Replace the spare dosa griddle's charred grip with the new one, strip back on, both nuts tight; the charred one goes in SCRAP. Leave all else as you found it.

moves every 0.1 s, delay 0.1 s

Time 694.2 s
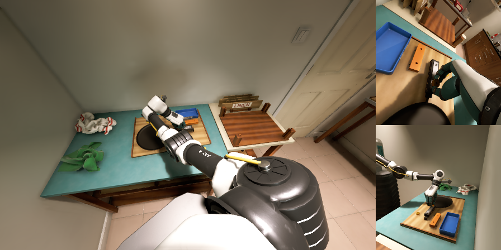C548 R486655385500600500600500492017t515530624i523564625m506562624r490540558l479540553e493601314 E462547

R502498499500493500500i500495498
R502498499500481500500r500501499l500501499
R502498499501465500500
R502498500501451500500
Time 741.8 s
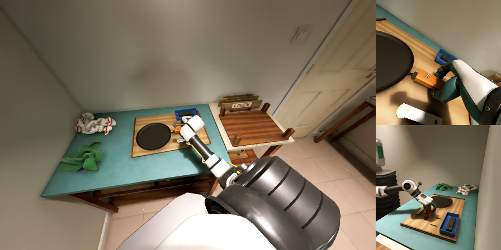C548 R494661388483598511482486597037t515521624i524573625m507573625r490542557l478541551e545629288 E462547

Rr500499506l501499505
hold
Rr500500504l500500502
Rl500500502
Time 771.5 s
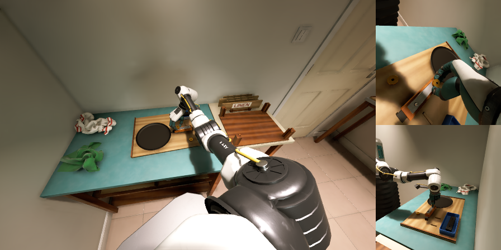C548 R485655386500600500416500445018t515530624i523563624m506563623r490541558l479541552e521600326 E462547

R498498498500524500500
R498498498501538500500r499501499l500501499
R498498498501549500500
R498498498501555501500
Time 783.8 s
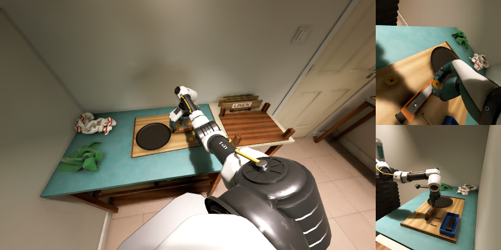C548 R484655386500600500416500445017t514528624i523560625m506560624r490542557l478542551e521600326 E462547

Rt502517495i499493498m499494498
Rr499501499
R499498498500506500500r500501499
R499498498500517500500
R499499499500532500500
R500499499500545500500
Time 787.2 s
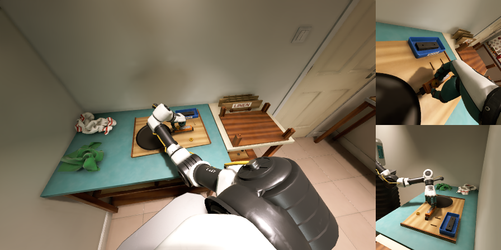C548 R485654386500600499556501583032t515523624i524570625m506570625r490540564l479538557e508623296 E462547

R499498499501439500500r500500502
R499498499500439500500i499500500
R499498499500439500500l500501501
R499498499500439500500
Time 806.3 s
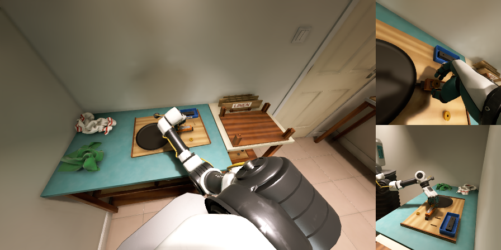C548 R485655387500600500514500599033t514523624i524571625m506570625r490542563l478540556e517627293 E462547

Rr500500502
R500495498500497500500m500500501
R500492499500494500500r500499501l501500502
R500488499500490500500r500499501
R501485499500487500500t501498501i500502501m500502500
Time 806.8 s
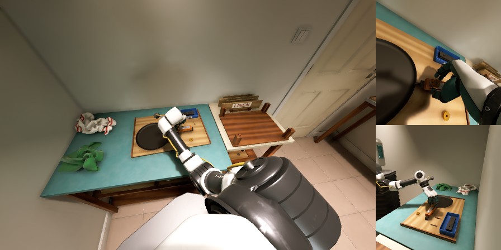C548 R485654386500600500511500599033t514523624i524571625m506570625r490541565l478539558e517627293 E462547

R504486496500484500500r500500501
R509488493500481500500i500501500r500500501
R513493489500480500500
R516496487500480500500
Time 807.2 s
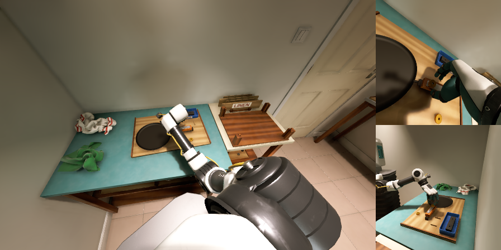C548 R486650386500600500491500600036t515521625i524572626m506572625r490541566l479539560e523627294 E462547

R516498486500480500500
R517498486500480500500
R516498486500480501500
R517498487500480501500
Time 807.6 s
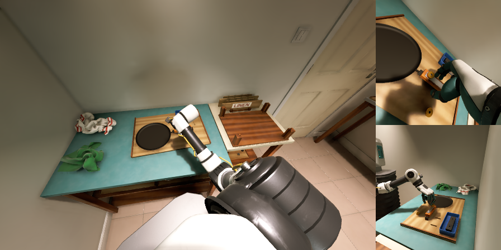C548 R492649381501600500465500594036t515521625i524572625m506572625r490540566l479539560e538628293 E462547

R516499487500480500500
R516499487500480500500
R515500487500480500500
R515500488500480500500
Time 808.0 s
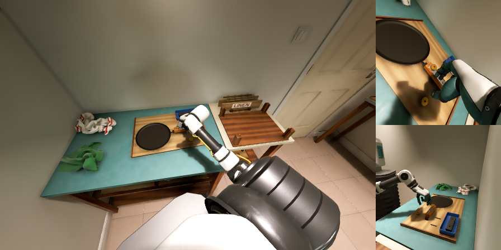C548 R498649376500600500441500581036t515521625i524572625m506572625r490540566l479539560e557623294 E462547

R513502489500480500500
R511504490499479501500
R509507492499479501500
R508510493500479500500
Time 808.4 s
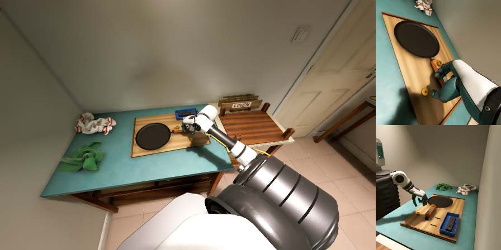C548 R504651372500600500419500559036t515521625i524572625m506572625r490540566l479539560e575612297 E462547

R506512495500480500500
R504514496500480500500
R502514497500482500500
R501513498500484500500
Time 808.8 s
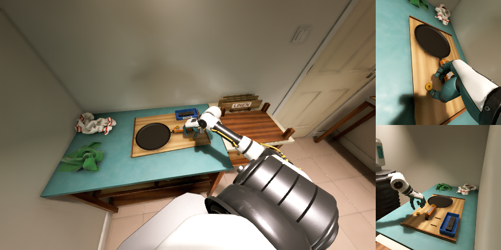C548 R506656370500600500407500536036t515521625i524572625m506572625r490540566l479539560e576609299 E462547

R500509499500489500500
R499506499500493500500
R499503499500496500500
hold
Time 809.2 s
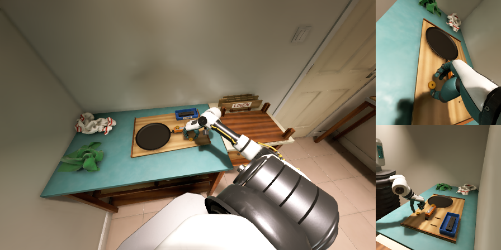C548 R506660369500600500403500522036t515521625i524572625m506572625r490540566l479539560e574611300 E462547

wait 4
R500499500
hold
hold
R499498500
hold
hold
R499506499t500505499i500498500m500498499
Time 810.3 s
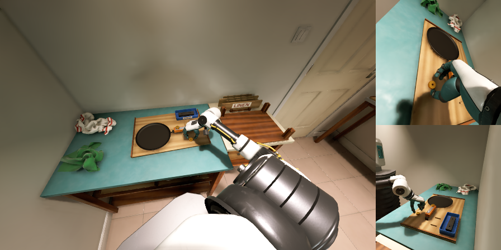C548 R507660370500600500402500521036t515521625i524572625m506572625r490540566l479539560e574611300 E462547

R498512500t500510498i499496499m500496499r500500498l500500498
R498515499t500505499i500498499m500498499r500500499l500499500
R498513499t500498500i500500501m500500501r500500501
R499508499i500501501r500500501l500500501
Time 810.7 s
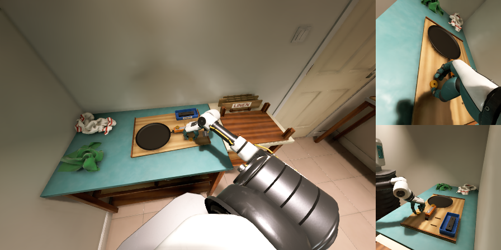C548 R506664370500600500402500521026t515528623i523569625m506569625r490540565l479539559e571613299 E462547

hold
hold
Rt500504501i500494500m500494500
hold
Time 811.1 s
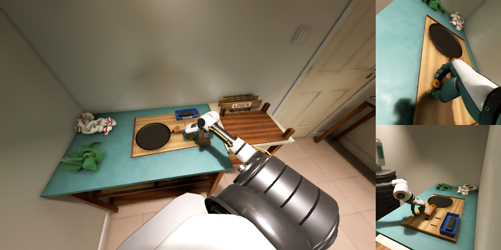C548 R506666370500600500402500521032t515523624i523570626m506571626r490540566l478539560e570614298 E462547

Rt500505500i500494499m500494499
Rt500506500i500496500m500495500
Rt500503499m500498499
Rt500508498i500496499m500497499r500500498l501500498
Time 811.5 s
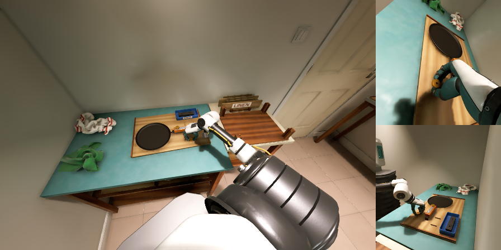C548 R506666370500600500402500521020t515528625i524564626m506563625r490540566l478539560e570614298 E462547

Rt501511497i499493498m500496498r500500497
R500493499t501511497m500496498l501500497
R499488499t502512497i499492498m500494498r500500497
R499485499r500500497l501500497
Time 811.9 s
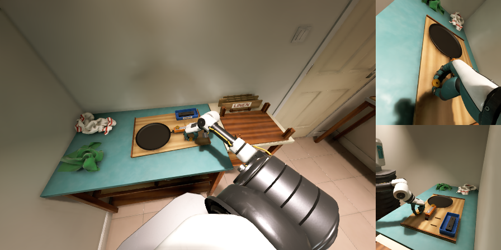C548 R506665370500600500402500521017t515530624i524563626m506562624r490540563l479539557e571613299 E462547

R499487499
R500491499r500500497l500500498
Rm500496498l500500498
hold
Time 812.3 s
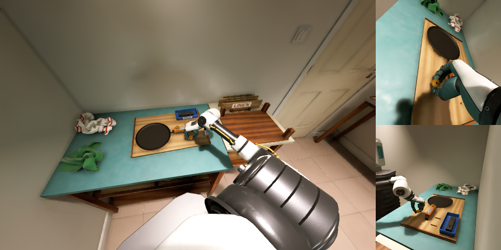C548 R506661370500600500402500521017t515530624i524562626m506561625r490540559l479539554e573612300 E462547

Rm500496499r500501498l500501498
hold
R499496499
R499490499500498500500m500496498r499501498l500501499
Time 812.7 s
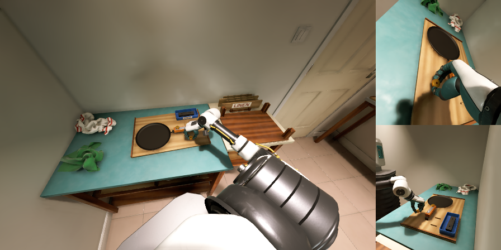C548 R506661370500600500402500521017t515530624i524562626m506561625r490541558l479540552e573612300 E462547

R499483501500495500500
R499476503500492500500
R497472508500490500500r500502499l500501499
R495471515500487500500
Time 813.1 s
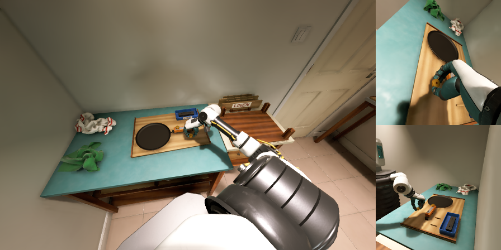C548 R506654371500600500401500513017t515530624i524562626m506561625r490542556l478541551e573608304 E462547

R494476524500486500500
R492483531500486500500
R491491533500487499500
R491495531500489499500
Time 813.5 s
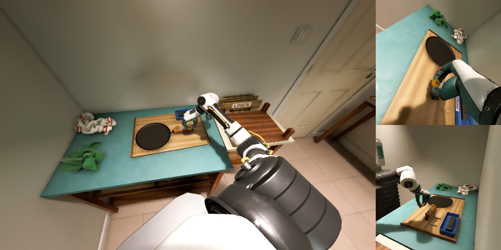C548 R504647382500600500400500495017t515530624i524562626m506561625r490543556l478542551e559608314 E462547

R493497525500491500500t503513496i498491497m500495498
R495498517500494500500t503515496
R497498509t503516496i498490497m500494498
hold
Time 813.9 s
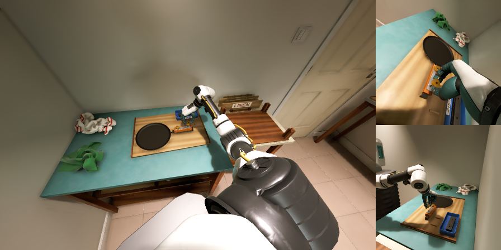C548 R502647390500600499401500485017t516530624i524562626m506561625r490543556l478542551e547605321 E462547

hold
R500498498501500500500t501515495m499495498
R500498499t501513496i498491497m499496498
Rt501511497i498492498m500497499
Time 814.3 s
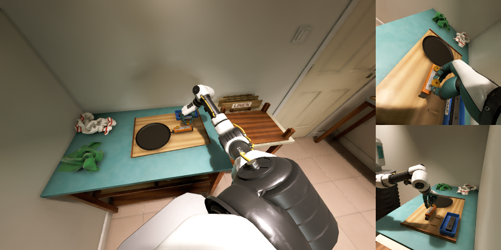C548 R502647390500600500401500485017t516530624i524563626m506561625r490543556l478542551e546605321 E462547

R500498499500499500500i499492497
R500499498500497500500t501513497i499491497m500496499
R499500498500494500500
R499502499500490500500m500496498
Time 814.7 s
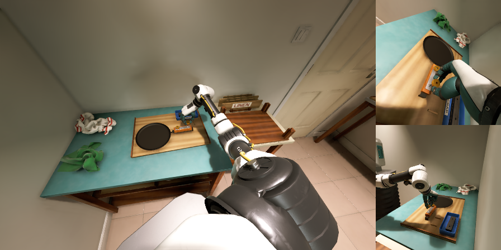C548 R502648390500600500401500483017t516530625i524562625m506561625r490543556l478542551e546605321 E462547

R499505500500486500500t502512496
R499507499500484500500t502510497i498493498m500497499
R499508499500485500500t502509497
R499506498500488499500t501512497i498492498
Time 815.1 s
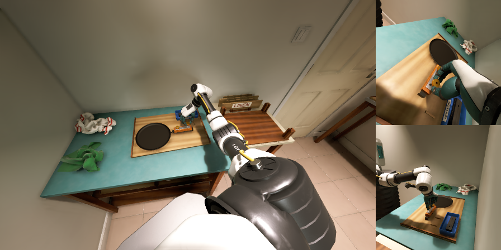C548 R501651391500600500407500463017t516530624i523563626m506561625r490543556l478542551e538602325 E462547

R499504498500492499500t502516496i499490497m500495498
R499501497501496500500t501517495i499489496m500494497
R500499498t502516495
Rt501514496i498491497m500495498
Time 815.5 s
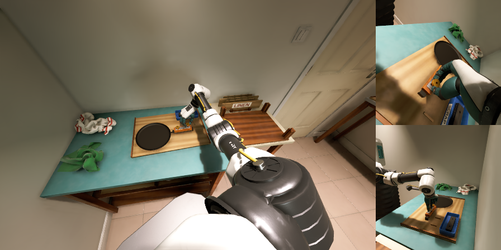C548 R501653390500600500410500456016t516530624i524562625m506561625r490543556l478542551e534600326 E462547

R500498498500500500500t501513496m500496498
R500498498t502514496i498491497
R500499498t502515496
R500501498t502516495i499490497m500495498
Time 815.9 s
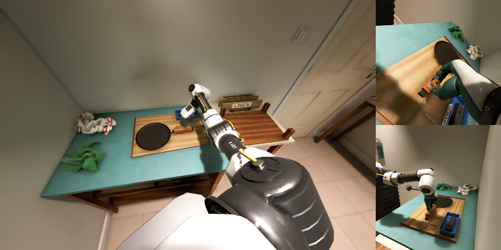C548 R501653390500600500410500456017t516530624i524562625m506561624r490543556l478542551e534600326 E462547

R500503497
R500504497
R500504497t502516495
R500502499
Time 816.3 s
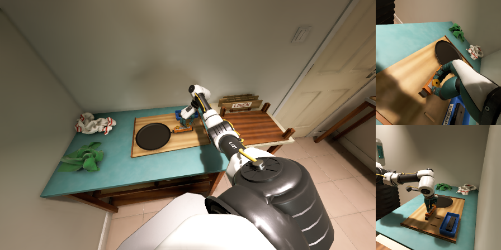C548 R501654390500600500410500456017t516530624i524562625m507561625r490543556l478542551e534601326 E462547

hold
hold
hold
R500499499500512500500
R500499499500526499500
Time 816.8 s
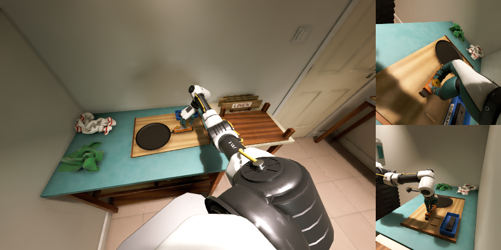C548 R501655391500600500410500457017t516530624i525562625m507561625r490543556l478542551e535601326 E462547

R501499498500541499500
R501499498501549500500i497489496
R500499498501553501500
R500499498501553501500
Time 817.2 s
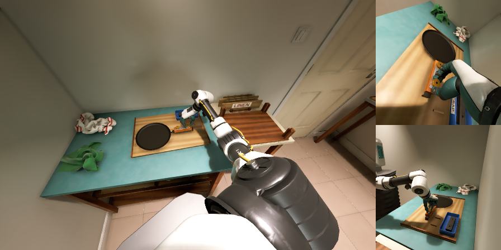C548 R502655391501600500400501500016t516530624i524562625m507561625r490543556l478542551e548609318 E462547

R500499499500553501500
R499499499500553500500
R499499499500554500500
R499498499501556500500
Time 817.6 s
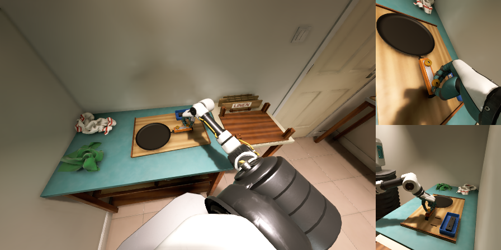C548 R501655391500600499429501570017t515530624i524562625m507561625r490543556l478542551e554619303 E462547

R500498499501559500500
R499498499501561499500
R499499499500562499500
R499499499500561499500
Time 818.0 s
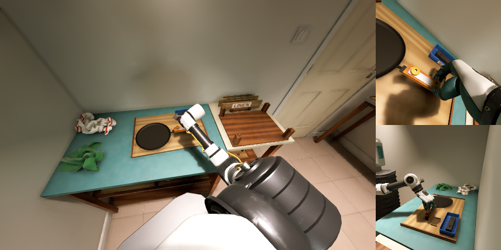C548 R502655390500600499497501600017t515530624i523562625m507561624r490543556l478542551e536626297 E462547

R499498499500561499500
R499498499500561499500
R499498499500561499500t504517495
R499498499501562499500
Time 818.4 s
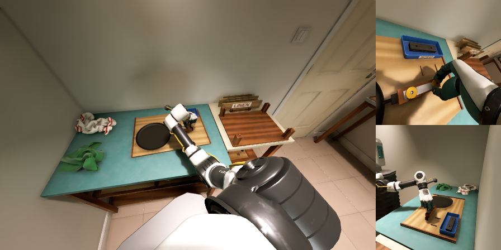C548 R502655390499600499562501579017t515530624i523562625m507561624r490543556l478542551e520624300 E462547

R499498499500559499500
R499498499500550499500
R499498499500537499500t503511497i499494498m500496499
R500498499500522499500t501503500i500498500m500499500
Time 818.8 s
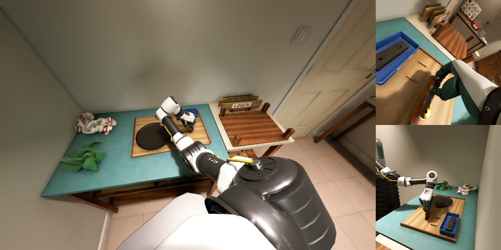C548 R502655390500600500600500510017t515530624i523562625m507561625r490543556l478542551e505609313 E462547

R500498499500510500500t500498500i500501500m500501500
R500498499500501500500t500496500i500503500m500503500
R500497499500493500500t501494500i500507500m500507500r500499501l500500501
R500497499500482500500t501494500i500508500m500508500r500498504l500498504
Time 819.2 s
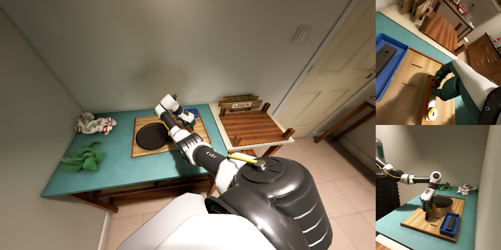C548 R502655390500600500600500497021t514527624i524563625m507563625r490543556l478542551e504607315 E462547

R500497498500470500500t501497500i500505500l500499503
R500497498500457500500m500502500r500498506l501498505
R500497498500447500500r500500504l501500503
R500497499501441500500r500500504l500500503
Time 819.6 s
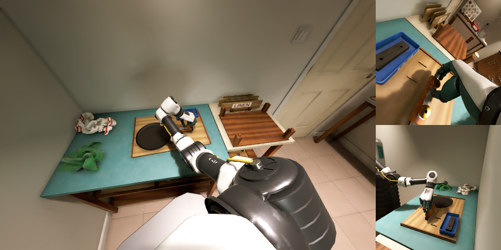C548 R502654390500600500592500540033t515523624i524570625m507571625r490541561l478540555e512619305 E462547

R500498498500440500500r500500502l500500502
R500498498500440500500r500500502
R500498499500440500500r500500502l501500501
R499498499500440501500l501500501
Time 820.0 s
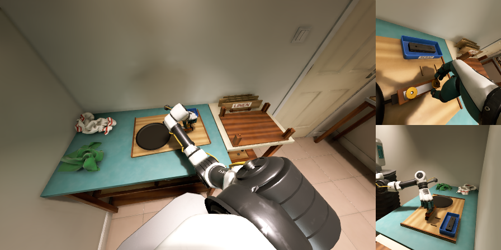C548 R502654390501600500537500593033t515523624i524570625m507570625r490541564l478540558e529626297 E462547

R499498499500440501500r500499501
R499498499500440501500l500499501
R500498499500440501500
R500498499500444501500
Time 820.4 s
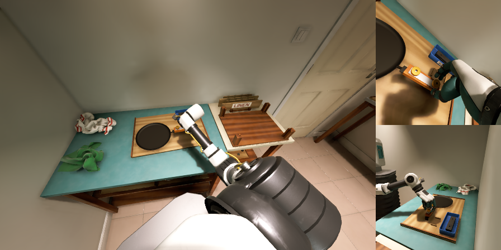C548 R501654390501600500469500595033t515523624i524570625m507570625r490540566l479540559e546624298 E462547

R500498500500447501500
R499498500499448501500
R499498500499448500500
R500498500499447500500
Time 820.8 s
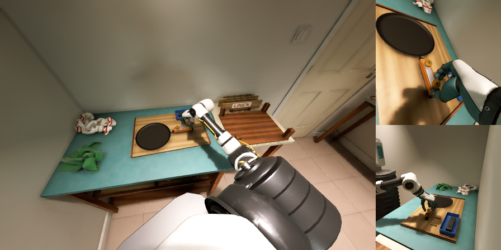C548 R501654390501600501414500550033t515523624i524570625m507570625r490540566l478539559e556615308 E462547

R500498500499446500500
R499498499499449501500t500502500
R498498499500456501500t500508499i500497500m500497500r500500499l501500499
R499498498500468501500t500503500i500499500m500499500r500501500l501500500
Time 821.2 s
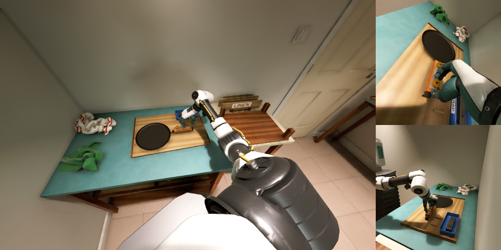C548 R501655390500600500403500477032t515524624i524570625m507570625r490540566l478539559e539604323 E462547

R500498498500483500500t500508498i500496499m500496499r500501499l500500499
Rt500501500i500499500m500499500r500500501l500500501
Rt500508498i500496499m500497499r500500499l500500499
Rt501510498i499496499m499496499r500500497l501500497
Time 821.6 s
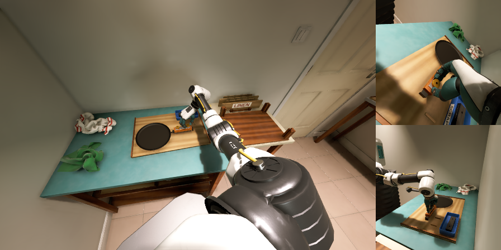C548 R501655390500600500410500456024t515528624i524567625m507567625r490540566l479539559e534601326 E462547

R499498498t501514496i499494498m499494498l501500497
Rr500500497
Rt502514496i499494499m500495499r500500497l500500498
Rm500496499l500500498
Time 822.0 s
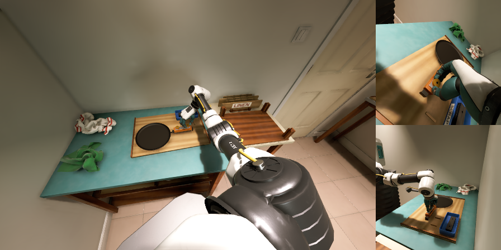C548 R501655390500600500410500457018t515531623i523565624m506564624r490540562l479539556e534601326 E462547

Rr500500497l500501498
Rt502515496i500494499m500496499r500501497l500501498
Rl500501498
Rr500501498l500501498
